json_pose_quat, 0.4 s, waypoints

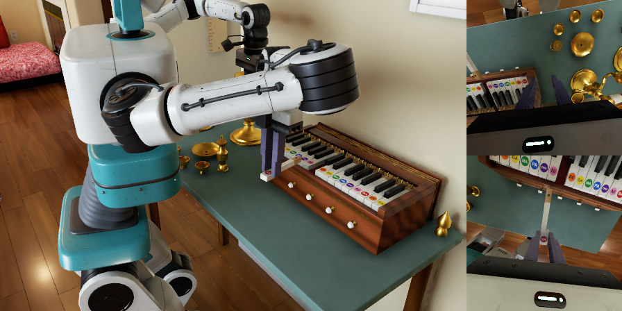R 348 -112 164, -2 -1 -100, 41 -91 0, 20. L 400 150 209, 0 0 -100, -28 96 0, 40. Base. Camera 27 -876 658, 25 84 -48, 96 -29 -2
{"right": {"position": [0.348, -0.112, 0.164], "rotation": [0.001, 0.977, 0.211, -0.012], "gripper": 0.020}, "left": {"position": [0.400, 0.150, 0.209], "rotation": [0.001, -0.144, 0.990, 0.001], "gripper": 0.040}, "base": [0.000, 0.000, 0.000]}

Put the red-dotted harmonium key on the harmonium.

{"right": {"position": [0.475, -0.073, 0.185], "rotation": [0.004, 0.988, 0.153, -0.029], "gripper": 0.000}}
